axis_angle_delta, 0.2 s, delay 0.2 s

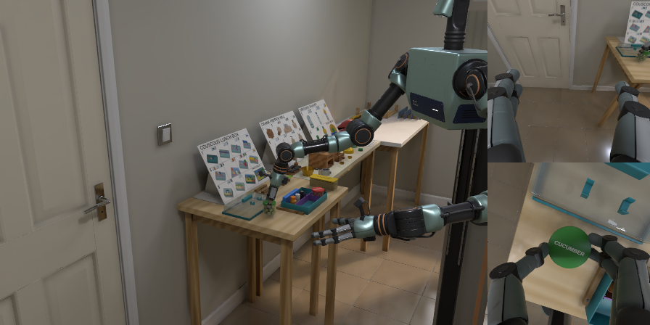R 621 -309 916, 25 -8 -96, -25 -97 2, 49, tips 0 -34 145, 12 33 146, -12 32 146. L 561 313 1082, 75 -58 -32, -62 -78 -4, 126, tips 0 75 145, 12 -74 147, -12 -74 147. Base. Camera 935 1459 1661, -11 -95 -30, -99 12 -1

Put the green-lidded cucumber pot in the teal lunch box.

right position: -4.2 -4.2 5.7; rotation: 0.12 0.89 0.44 1.2; gripper: 3.4; thumb: 0.0 1.6 -0.4; index: 0.0 -1.4 -0.3; middle: 0.0 -1.3 -0.3
left position: -0.1 0.0 0.0; rotation: 0.25 -0.97 -0.01 0.1
base: 0.0 0.0 0.0
